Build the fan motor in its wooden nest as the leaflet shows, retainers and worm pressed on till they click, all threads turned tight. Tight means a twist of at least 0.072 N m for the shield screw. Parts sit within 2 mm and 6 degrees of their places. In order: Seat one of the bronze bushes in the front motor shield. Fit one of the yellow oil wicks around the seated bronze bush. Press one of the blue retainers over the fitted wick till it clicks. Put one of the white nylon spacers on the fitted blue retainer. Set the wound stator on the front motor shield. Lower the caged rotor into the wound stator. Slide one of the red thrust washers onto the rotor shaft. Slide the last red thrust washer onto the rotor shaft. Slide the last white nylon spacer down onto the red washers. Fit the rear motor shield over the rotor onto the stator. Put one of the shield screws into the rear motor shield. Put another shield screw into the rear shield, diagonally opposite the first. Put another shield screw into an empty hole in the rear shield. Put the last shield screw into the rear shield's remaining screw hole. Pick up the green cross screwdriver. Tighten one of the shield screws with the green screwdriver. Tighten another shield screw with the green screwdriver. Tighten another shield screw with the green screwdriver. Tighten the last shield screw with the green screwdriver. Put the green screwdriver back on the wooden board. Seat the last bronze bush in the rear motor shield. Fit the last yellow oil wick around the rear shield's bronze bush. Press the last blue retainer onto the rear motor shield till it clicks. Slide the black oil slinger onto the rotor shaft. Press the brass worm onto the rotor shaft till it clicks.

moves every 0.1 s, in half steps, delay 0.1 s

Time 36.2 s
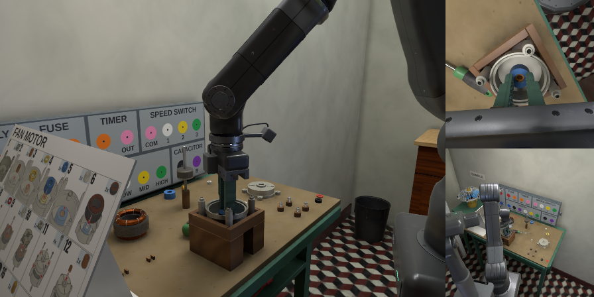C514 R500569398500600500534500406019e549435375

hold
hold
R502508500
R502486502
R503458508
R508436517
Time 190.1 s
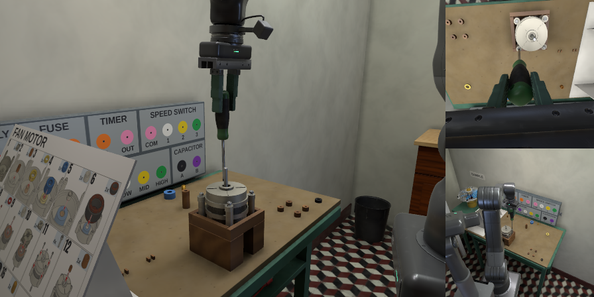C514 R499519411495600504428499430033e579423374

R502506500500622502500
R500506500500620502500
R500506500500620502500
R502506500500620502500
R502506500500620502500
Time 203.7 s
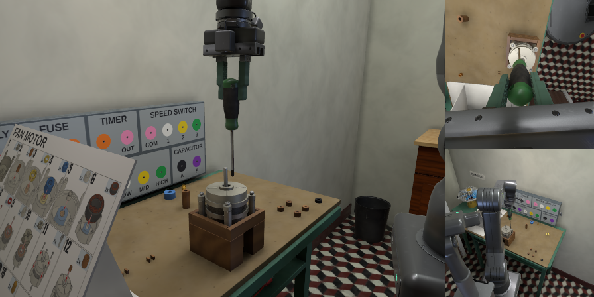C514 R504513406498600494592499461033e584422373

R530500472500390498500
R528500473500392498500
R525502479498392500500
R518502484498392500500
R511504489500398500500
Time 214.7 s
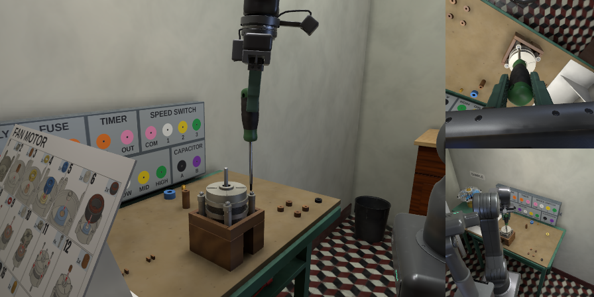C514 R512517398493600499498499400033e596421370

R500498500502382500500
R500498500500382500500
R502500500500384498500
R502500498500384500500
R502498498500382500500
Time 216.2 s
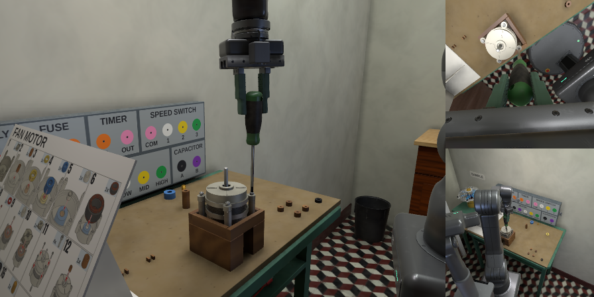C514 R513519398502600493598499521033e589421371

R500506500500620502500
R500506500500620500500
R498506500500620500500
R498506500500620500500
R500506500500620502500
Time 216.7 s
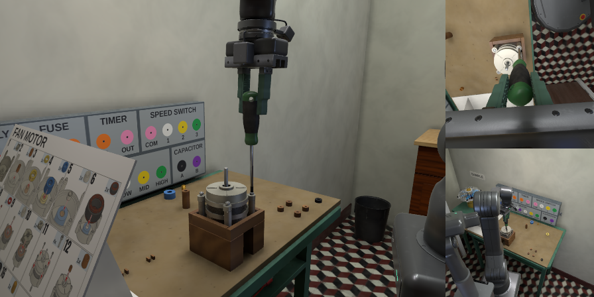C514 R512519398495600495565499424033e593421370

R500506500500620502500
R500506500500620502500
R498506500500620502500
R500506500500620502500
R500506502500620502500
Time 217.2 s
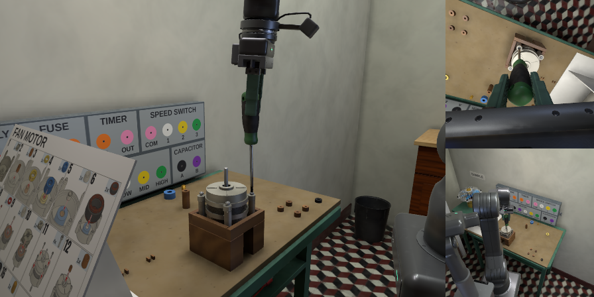C514 R513519398494600503462500407033e595421370

R500506502500620502500
R500506502500620502500
R500506500500620502500
R500506500500622502500
R500506500500622502500
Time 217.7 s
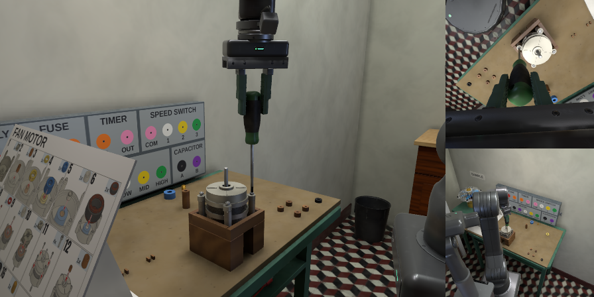C514 R513519398499600507400500490033e593421369

R500506500500620502500
R500506500502620502500
R500506500502620502500
R500504500502612502500
R500498500502566502500
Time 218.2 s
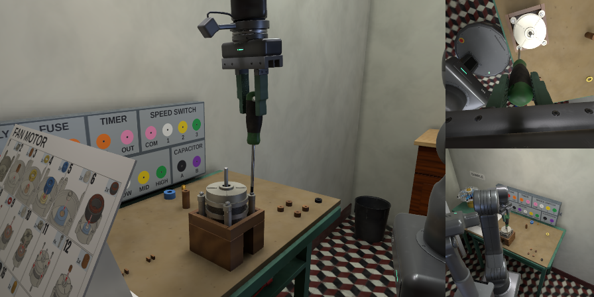C514 R513519398506600504445500584033e589421370

R500490500502510502500
R500488502500452502500
R502494502500408502500
R502498500500388500500
R502498498500384500500
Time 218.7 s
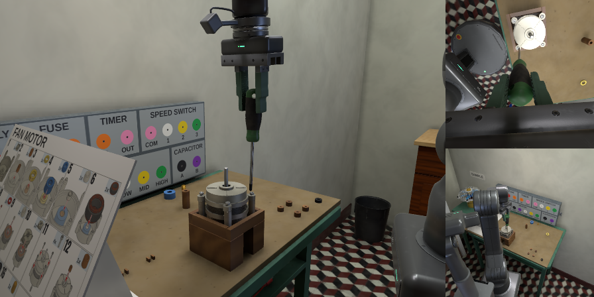C514 R513518398504600506424499565033e590421370

R500500500500384500500
R500500500500384500500
R500498500500384498500
R502498500500382498500
R502500500500382500500
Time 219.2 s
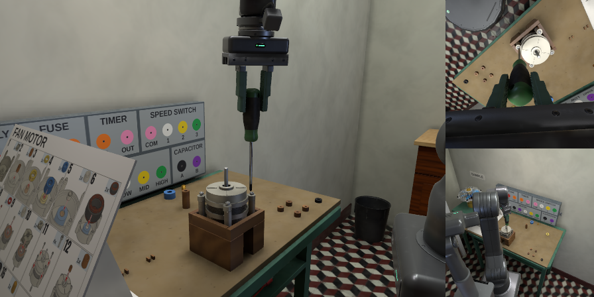C514 R512517398497600507407499464033e594421369

R500500500500384500500
R500498500500384500500
R500498500500384500500
R502498500500384500500
R502500498500382500500
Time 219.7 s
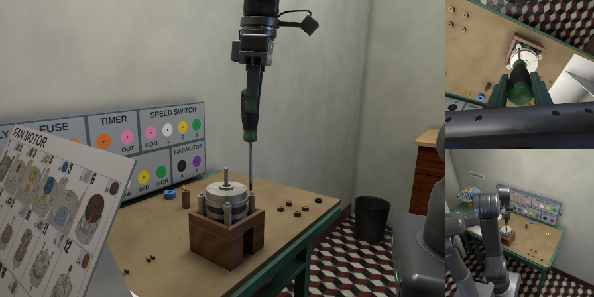C514 R512517398492600500487499401033e596421369

R500500498502382500500
R500500498502384500500
R502498500500384498500
R502498500500384498500
R502500500500382500500
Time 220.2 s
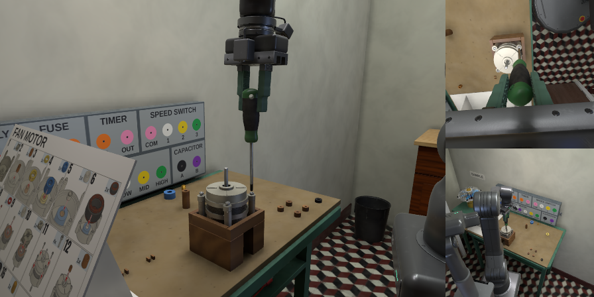C514 R513517398497600494581499442033e593421370

R502500500500382500500
R502498500500384500500
R502500500500392500500
R502508500500432500500
R500514500500474500500
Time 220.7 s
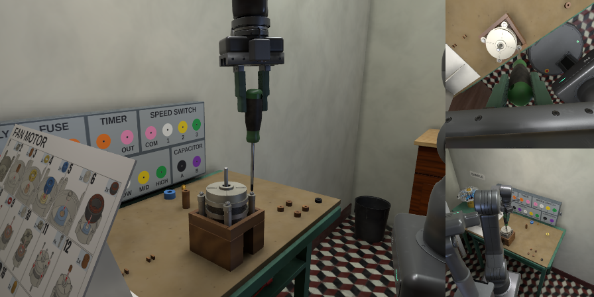C514 R513518398504600494592499539033e590421371

R500510500
hold
R502506500
hold
R502506500500508502500
R500506500500550500500
R500506500500594500500
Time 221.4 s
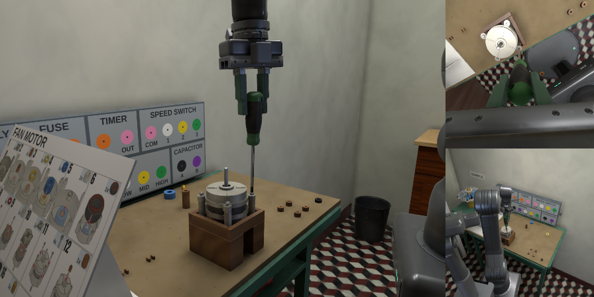C514 R513519398504600494591499542033e589421371

R500506500500614500500
R500506500500618502500
R500506500500620502500
R500506500500622500500
R498506500500620500500
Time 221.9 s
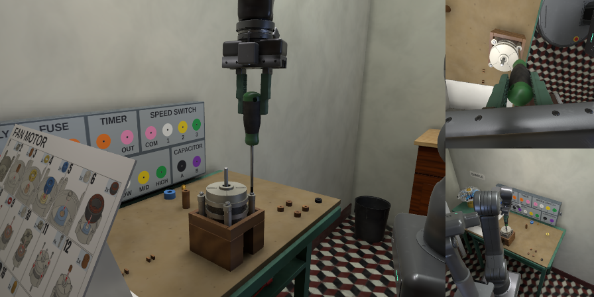C514 R513519398497600494586499449033e592421371

R500506500500620502500
R500506500500620502500
R500506500500620502500
R498506500500620502500
R500506502500620502500
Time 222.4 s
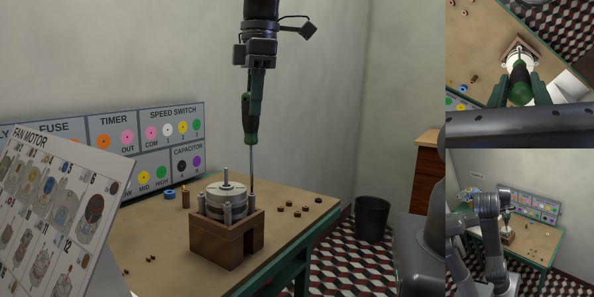C514 R513519398493600500494500400033e595421370

R500506502500620502500
R500506502500620502500
R500506500500622502500
R500506500500622502500
R500506500500620502500
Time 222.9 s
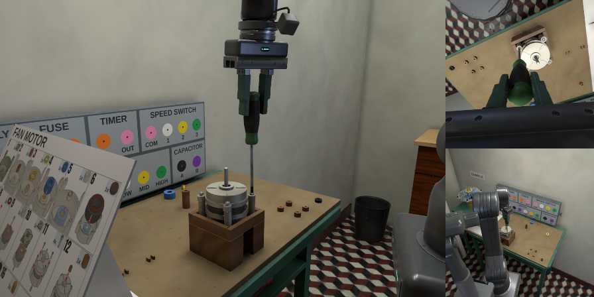C514 R513519398497600506409500459033e594421369

R500506500502620502500
R500506500502620502500
R500506502502620502500
R500506502500620502500
R500506500502612502500
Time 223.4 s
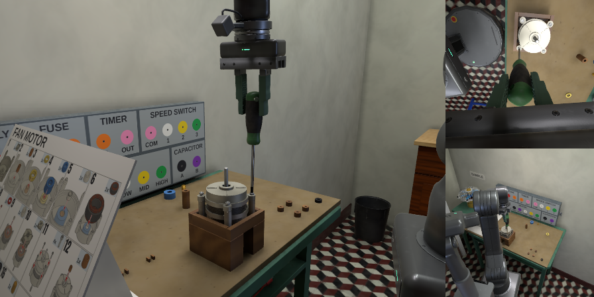C514 R513519398504600506421500562033e590421370

R500498500502566502500
R500490500502510502500
R500490502502452502500
R502494500500408502500
R502498500500388500500
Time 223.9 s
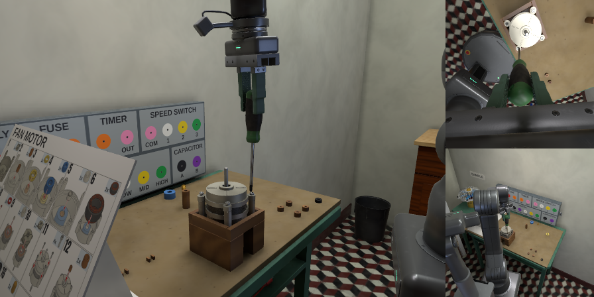C514 R513518398505600505447498585033e590421370

R500498500500384500500
R500500500500384498500
R500498500500384498500
R502498500500384500500
R502498500500384500500
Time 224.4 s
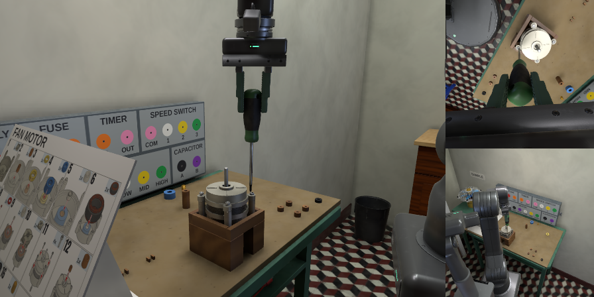C514 R512518398499600507400499496033e593421369

R502500500500382500500
R500500500500382500500
R500500500500384500500
R500498498500384500500
R500498500502384500500
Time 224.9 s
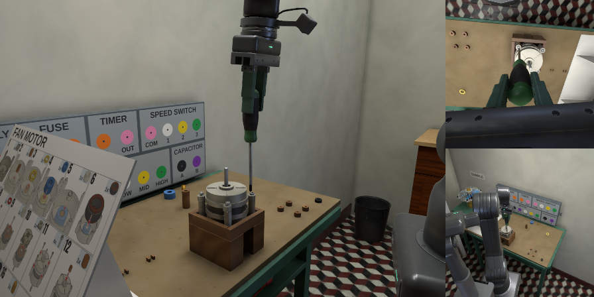C514 R512518398493600502457498410033e596421369

R502500500502384500500
R502500500500382498500
R502498498500382498500
R500498500500384500500
R502500500500384500500
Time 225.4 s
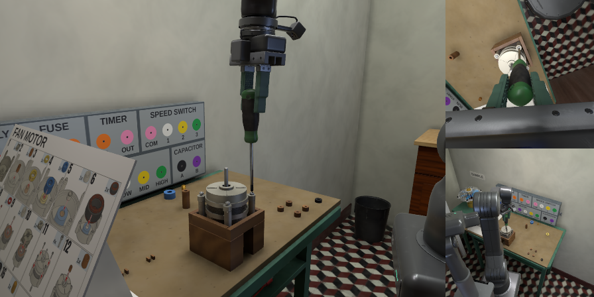C514 R512518398495600495559499419033e594421370

R502500500500384500500
R502498498500382500500
R502498500500382500500
R502500500500392500500
R502508500500432500500
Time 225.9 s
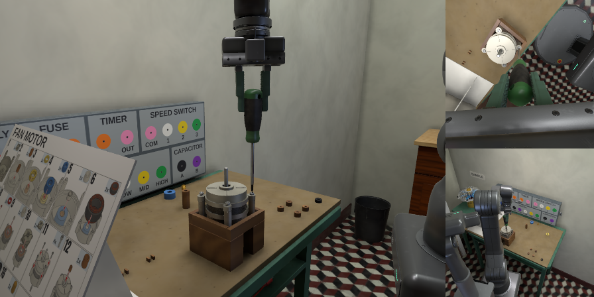C514 R513518398502600493599499514033e590421371

R502514500500474502500
R502510500
R500506500
R500506500
hold
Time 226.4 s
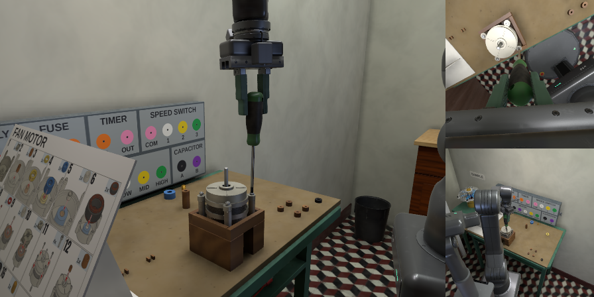C514 R513519398503600494590500543033e589421371

R500506500500508500500
R500506500500550500500
R500506500500594500500
R500506500500614500500
R500506498500618500500
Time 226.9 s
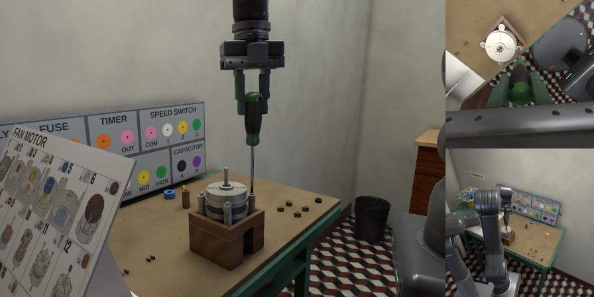C514 R513519398502600493599499511033e589421371

R500506498500620500500
R500506500500622502500
R500506500500620502500
R500506500500620502500
R498506500500620502500
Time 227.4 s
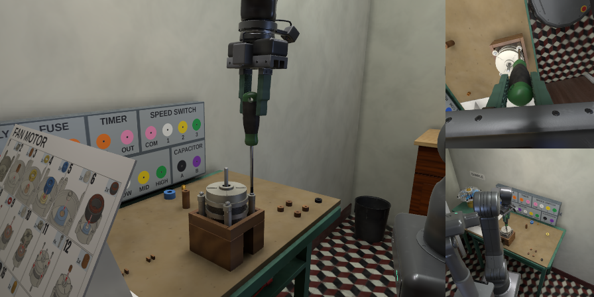C514 R513519398495600496556500417033e593421370

R498506500498620502500
R498506500500620502500
R498506500500620502500
R500506502500620502500
R500506502500620502500
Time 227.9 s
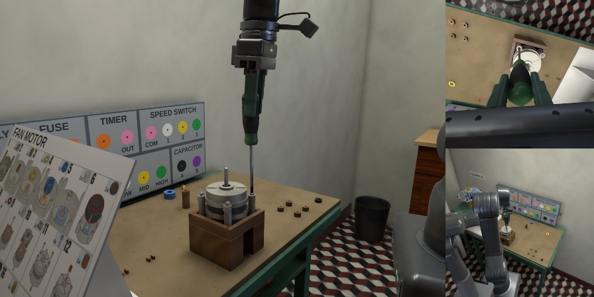C514 R513519398494600503453500412033e595421369

R500506500500622502500
R500506500500622502500
R500506500500620502500
R500506500500620502500
R500506500502620502500
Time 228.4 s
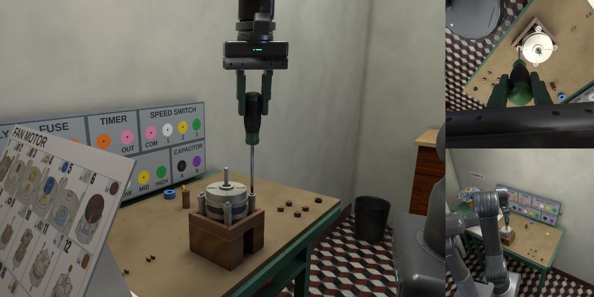C514 R513519398500600507400500502033e592421370

R500506500502620502500
R500506500502620502500
R500506502502612502500
R500498502502566502500
R500490502502510502500
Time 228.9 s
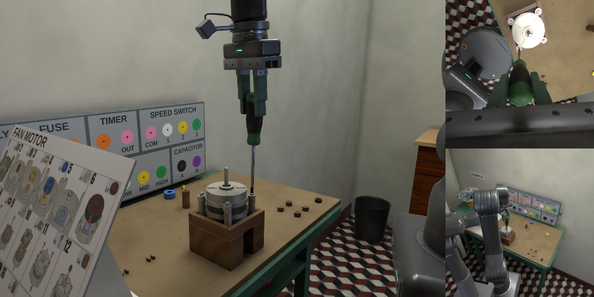C514 R513519398506600504453500588033e588421370

R500490500502452502500
R502494500500408502500
R502498500500388500500
R500498500500384500500
R502500500500384498500
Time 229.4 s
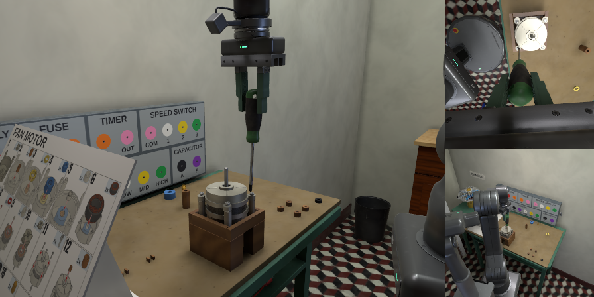C514 R513518398502600506418498557033e591421370

R500500500500384498500
R500498500500384500500
R500498500500384500500
R502498500500382500500
R502500500500382500500
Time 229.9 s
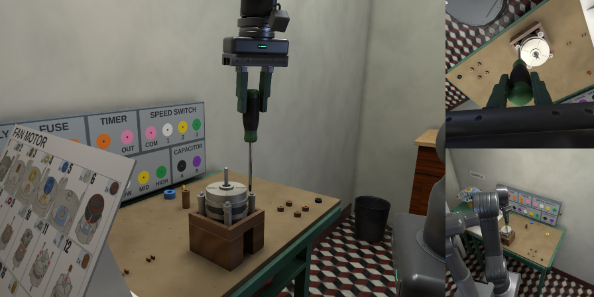C514 R512518398496600506411499454033e595421369

R502500500500384500500
R500500498500384498500
R500498498502384498500
R500498500500384500500
R502498500500382500500
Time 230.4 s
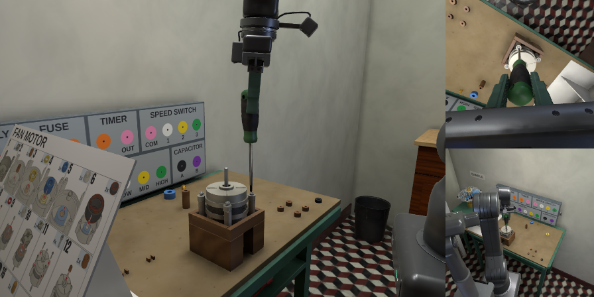C514 R512518398493600499498499400033e595421370

R502500500500382500500
R502500500500384500500
R502500500500384500500
R502498498500384500500
R500498500500382500500
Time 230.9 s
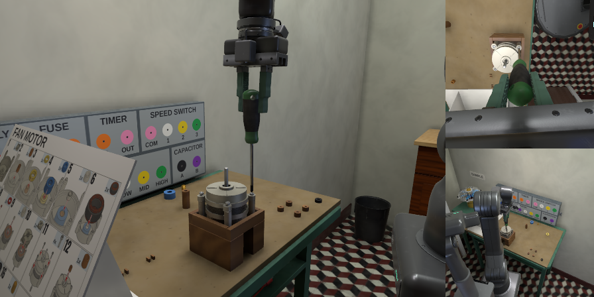C514 R513518398497600493587499451033e592421371

R502500500500382500500
R502502500500392500500
R502506500500432500500
R502512500500474500500
R502510500
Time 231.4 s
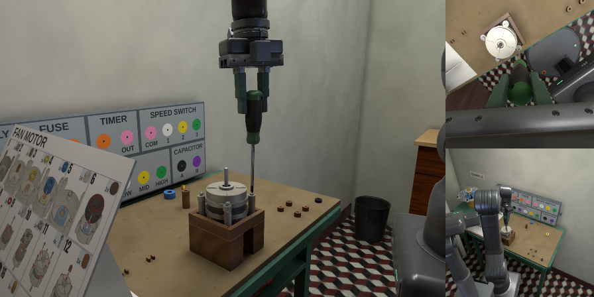C514 R513519398504600494591499541033e589421371

hold
hold
R500506500500546500500
R500506498500590500500
R500506498500608502500
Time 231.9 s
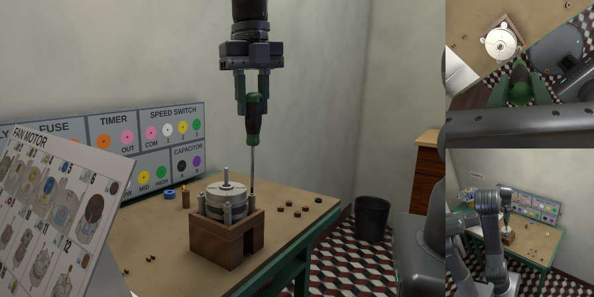C514 R513519398503600494597499523033e589421371

R500506498500610502500
R500506500500612500500
R500506500500612500500
R500506500500612502500
R500506500500612502500
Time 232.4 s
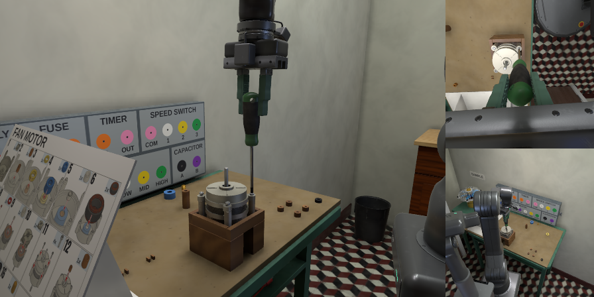C514 R513519398496600495572499431033e592421370

R500506500498612502500
R500506500498612502500
R498506500500612502500
R498506500500612500500
R498506500498612502500
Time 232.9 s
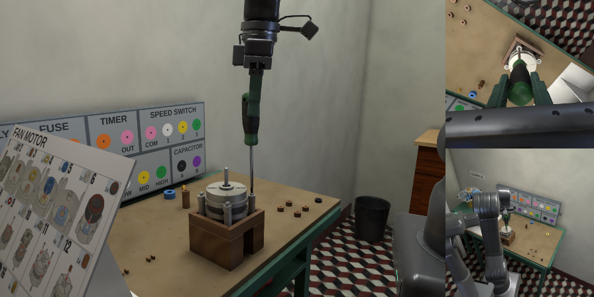C514 R513519398493600501480500402033e595421370

R500506500500608502500
R500506500500582502500
R500506500500556502500
R500506500500542502500
R500506500500540502500
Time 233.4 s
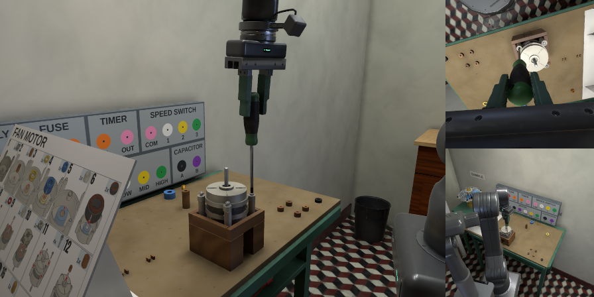C514 R513519398496600506420500440033e594421369

R500506500500540502500
R500506502498538502500
R500504502
R498500500500508502500
R498498498500500502500
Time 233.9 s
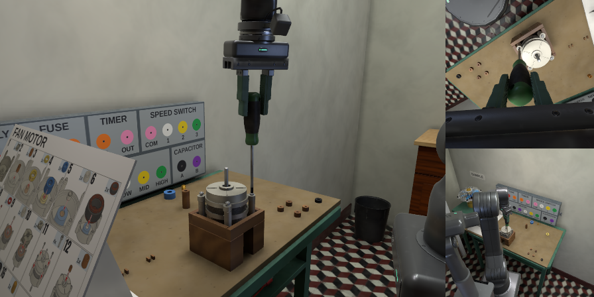C514 R513519398497600506408499462033e594421369

R500494500
R500492500500498502500
R500492500500490502500
R500494500500452500500
R500496500500414500500
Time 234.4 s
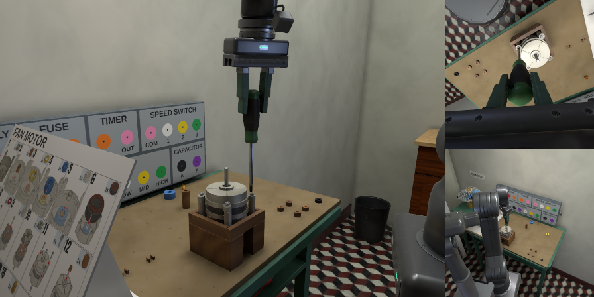C514 R513518398496600506411499455033e595421369

R502498500500398500500
R502500500500394500500
R500500498500392500500
R500500500500392500500
R502500500500394500500
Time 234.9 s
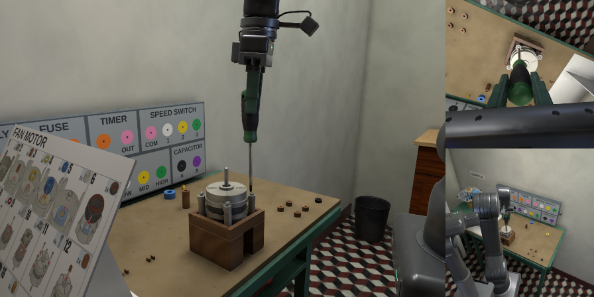C514 R512518398493600500485499401033e596421370

R502500500502394500500
R502498498502392500500
R502498498500392498500
R500498500500394500500
R500500500500394500500
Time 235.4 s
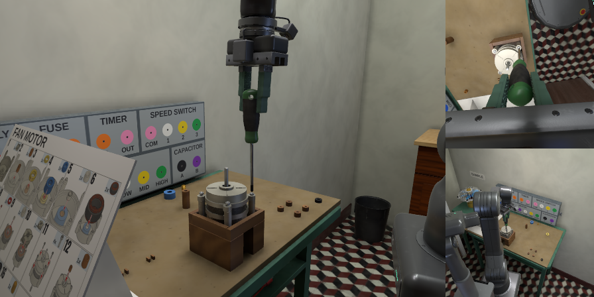C514 R513518398496600494575499433033e594421370

R502500500500392500500
R502500500500392500500
R502498500500392500500
R502500500500400500500
R502508500500438500500
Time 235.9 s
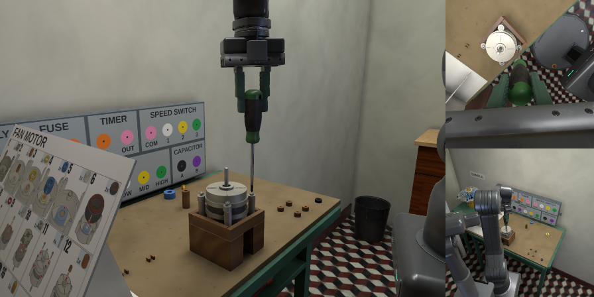C514 R513518398503600494597499526033e590421371

R502514500500476502500
R502510500
hold
R500506498500502500500
hold
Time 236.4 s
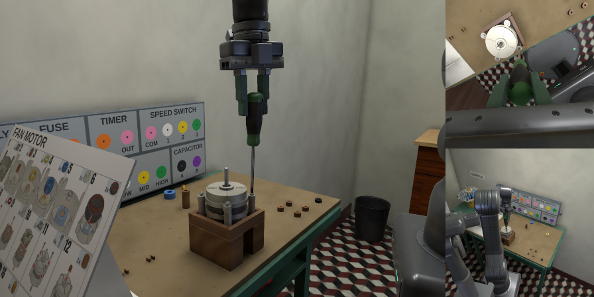C514 R513519398503600494590499544033e589421371

hold
R500506500500550500500
R500506500500598500500
R500506500500618502500
R500506500500616502500
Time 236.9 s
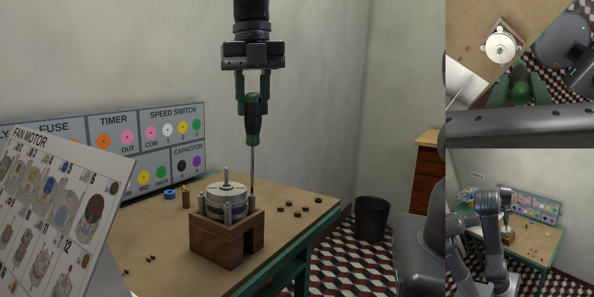C514 R513519398501600494600499501033e589421371

R500506500500590502500
R500506500498562500500
R500506500498548500500
R500506500500546500500
R500506498500544502500
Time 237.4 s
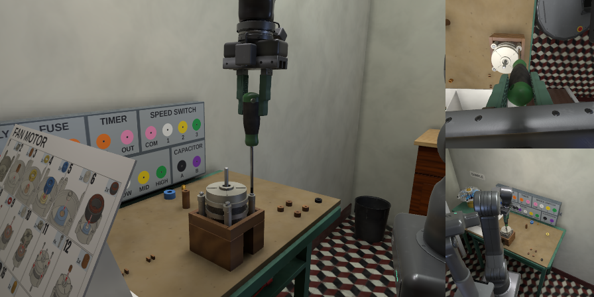C514 R513519398497600494581499441033e592421371

R500500500500498500500
hold
hold
hold
hold
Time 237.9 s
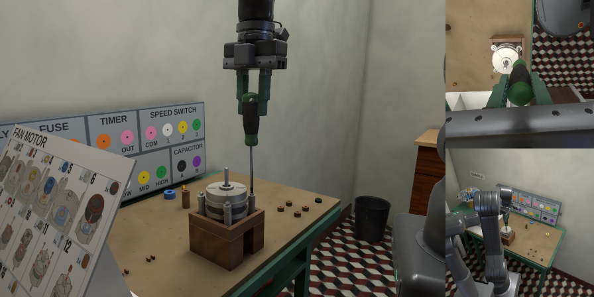C514 R512519398497600494579499439033e592421370

R502502500500534502500
R502504500500562502500
R500504500500548502500
hold
hold
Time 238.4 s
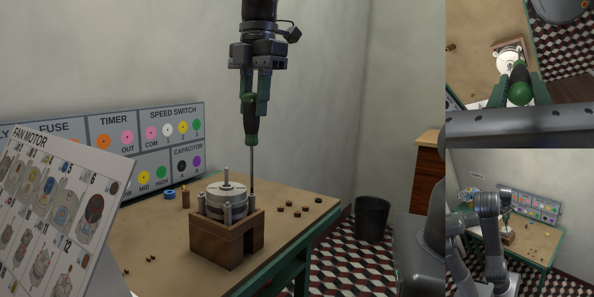C514 R513519398495600496559500420033e593421370

hold
R500504500500552500500
R500504500500600500500
R500504500500618502500
R500504500500620502500
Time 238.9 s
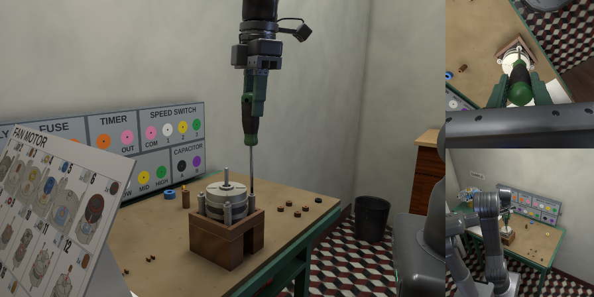C514 R513519398494600498519500402033e594421370

R500504502500620500500
R500504502498616502500
R500504500498590502500
R500504500500562502500
R502498500500492500490
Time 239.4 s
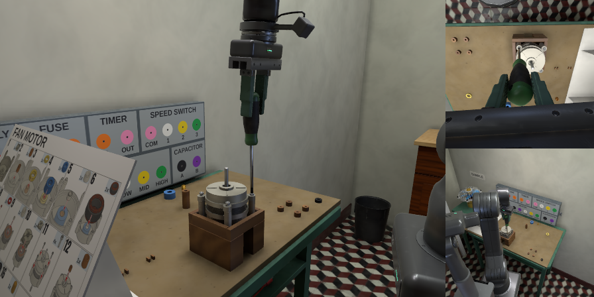C514 R513519398494600504436499423034e595421369

R502498500498472500490
R502498500498490500490
hold
hold
R500502498498534498500
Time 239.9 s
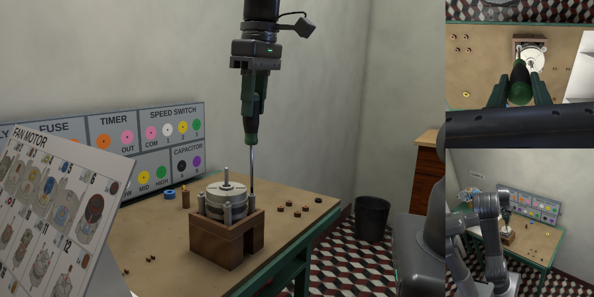C514 R513519398493600504443499418033e595421369

R500504498499560496500
R502504498498546498500
R502504498
hold
hold
